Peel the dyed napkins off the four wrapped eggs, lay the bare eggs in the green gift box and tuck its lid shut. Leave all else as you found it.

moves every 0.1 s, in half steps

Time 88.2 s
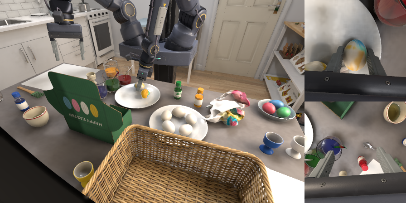C536 R416558402493598484408488462080e399478483 L480609431471596503509500600042e514477424

hold
hold
hold
L508474500
L514446498500498500500
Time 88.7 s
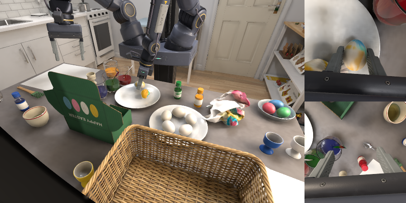C536 R416558402493598484408488462080e399478483 L480607431471596503509500600042e516475425

L514422489500494500500
L511412473501484499500
L497426442502458496500
L482448415502432496500
L473462402500422497500
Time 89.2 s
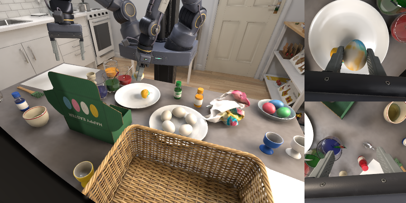C536 R416558402493598484408488462080e399478483 L480587416474596493471499596042e528461435

L466468400499420496500
L453476407500422497500
L440486414500424497500
L437494416500426497500
L435496415499430499500
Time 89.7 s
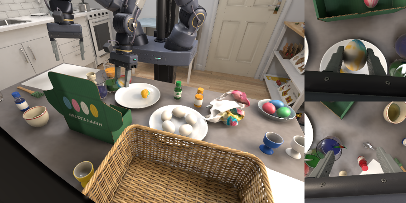C536 R416558402493598484408488462080e399478483 L465582391488597480415500552042e507466444

L450506413499454501500
L463520409499478501500
L476548417
L483574436e473582446
L490590452e474586450
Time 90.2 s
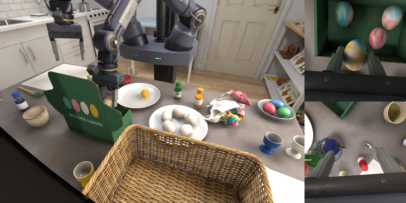C536 R416558402493598484408488462080e399478483 L456595370492597478407501537042e494485435

L492596463
L495576477
L499550487499500501510
L502524496499500501509
L503506500
